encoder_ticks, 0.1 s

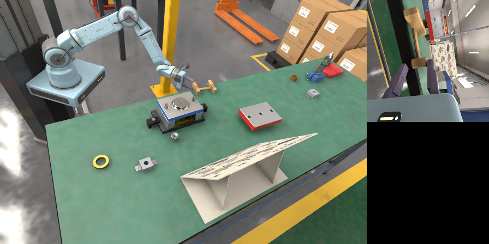R joints -42 62 -25 93 -147 66 -113, 744 191 31, 97 -25 0, 0 0 100, 43. Torso joints 428. Camera 855 -786 765, -8 66 -74, 96 26 13
1570,2752,1761,3112,377,2797,762,43,428

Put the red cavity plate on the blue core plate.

1576,2755,1761,3101,377,2790,761,43,428
